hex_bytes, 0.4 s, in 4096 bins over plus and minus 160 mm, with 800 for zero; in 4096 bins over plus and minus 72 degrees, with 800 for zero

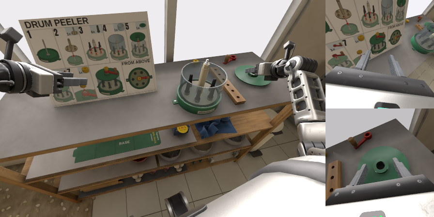R 442 375 560, -1 60 80, 100 0 1, 72. L -266 260 345, 38 57 72, 89 0 -46, 52. Base. Head -23 49. Camera 416, 0 76 65, 100 0 0

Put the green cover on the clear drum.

7CB80488B80080080057E80080080080080080087A800800800800800
